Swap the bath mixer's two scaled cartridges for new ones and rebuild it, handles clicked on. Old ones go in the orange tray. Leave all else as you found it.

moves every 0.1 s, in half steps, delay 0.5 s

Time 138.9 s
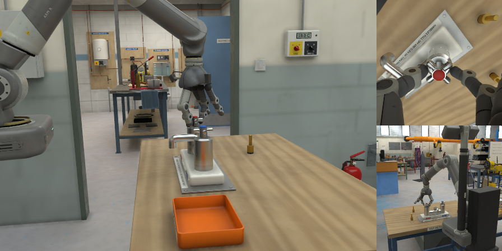C511 R503548527500600500561500579040t500468676i530619662m500530678r470619662e423434492

Rt500499500m500495500
Rm500495500
Rt500506498i500502498m500491497r500502498
Rt500515495i500499501m500481492r500499501
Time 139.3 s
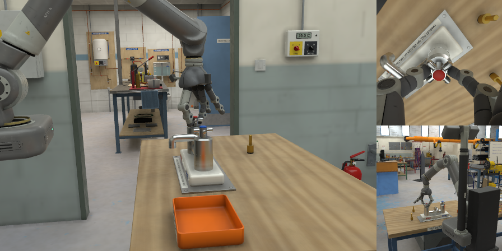C511 R503548527500600500561500579029t500473676i530623659m500525678r470623659e423434492

Rt500517494i500494505m500479490r500494505
Rt500516495i500492506m500479491r500492506
Rt500518493i500491507m500474488r500491507
Rt500521492i500493505m500470485r500493505
Rt500524490i500493505m500465482r500493505
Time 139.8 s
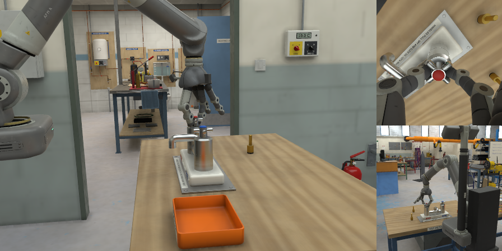C511 R503548527500600500561500579021t500475676i530621660m500519678r470621660e423434492

Rt500526488i500496502m500461478r500496502
Rt500529486i500497502m500457475r500497502
Rt500530485i500498501m500456473r500498501
Ri500496503r500496503
